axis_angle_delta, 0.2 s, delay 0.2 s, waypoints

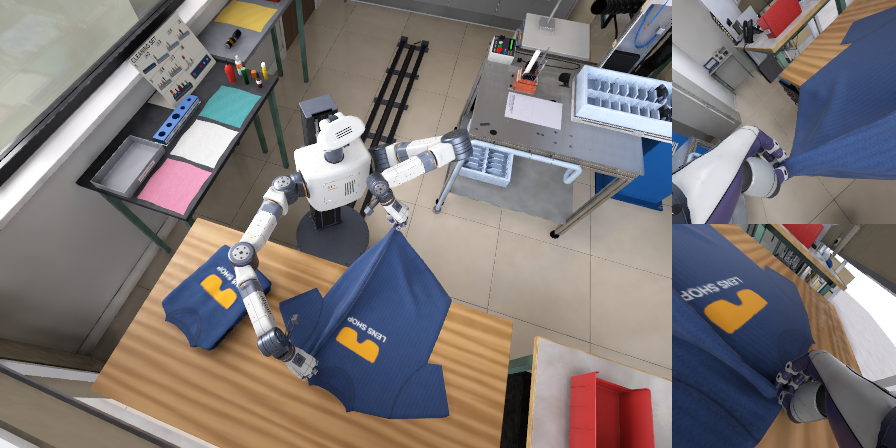R 710 -374 16, 0 0 -100, 80 60 0, 0, tips 15 50 120, 26 58 125, 4 59 125, -12 54 122, -28 56 109. L 371 129 122, 0 0 -100, -79 -61 0, 0, tips 13 -52 119, 19 -60 126, 3 -57 124, -12 -52 122, -28 -54 109. Base. Camera 883 -324 1333, -44 17 -88, 38 93 -1

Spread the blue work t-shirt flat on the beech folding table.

right position: -0.1 0.0 2.1; rotation: -0.66 0.00 0.75 0.8; thumb: 0.5 2.5 -1.6; index: -0.6 -1.9 -0.9; middle: 0.0 -1.0 -0.4; ring: 0.0 0.0 0.0; little: 0.0 0.0 0.0
left position: 0.1 0.3 0.1; rotation: 0.01 0.04 -1.00 1.2; thumb: 0.7 -2.4 -1.5; index: 0.1 2.4 -1.0; middle: 0.1 0.9 -0.4; ring: 0.0 0.0 0.0; little: 0.0 0.0 0.0
base: 0.0 0.0 0.0
